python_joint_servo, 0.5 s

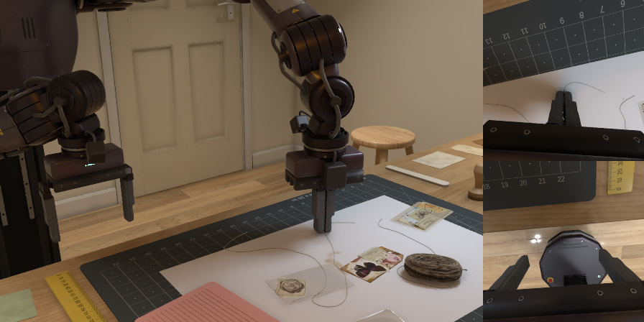R joints 8 -6 -43 106 2 -115 41, 373 47 773, 0 0 -100, 0 -100 0, 110. L joints 96 38 -122 62 -66 17 -82, 588 346 766, 0 0 -100, 32 95 0, 1. Torso joints 639. Camera 1131 -170 1135, -78 53 -33, 56 83 -3
right.servo_j([0.135, -0.101, -0.745, 1.847, 0.039, -2.013, 0.716])
right.gripper.move(0.110)
left.servo_j([1.669, 0.659, -2.130, 1.083, -1.155, 0.295, -1.436])
left.gripper.move(0.001)
torso.move(0.639)

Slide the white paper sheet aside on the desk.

right.servo_j([0.134, -0.099, -0.746, 1.847, 0.039, -2.011, 0.716])
left.servo_j([1.774, 0.759, -2.090, 1.284, -1.243, 0.246, -1.322])
left.gripper.move(0.005)
torso.move(0.640)
